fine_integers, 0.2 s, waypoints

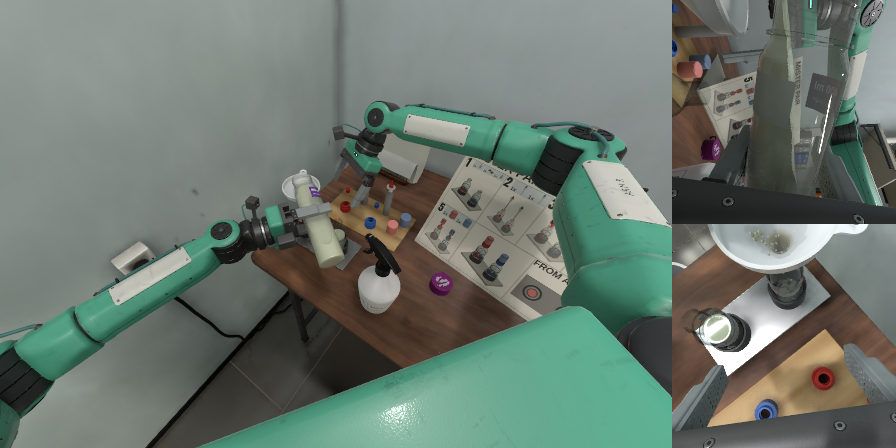R 664 -228 143, -6 45 -89, 99 12 0, 110. L 530 -132 209, 3 -100 0, -22 -1 98, 55. Base. Head -18 49. Camera 130 -26 667, 61 -20 -76, -31 -95 0
66432,-22814,14298,-18223,-20604,-4410,10954,52964,-13214,20914,15696,-1510,1972,5461,0,0,0,-3192,8615

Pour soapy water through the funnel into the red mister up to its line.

66422,-22810,14303,-18224,-20609,-4412,10954,53005,-13166,21107,15690,-1349,1813,4460,-2,2,-7,-3161,8596
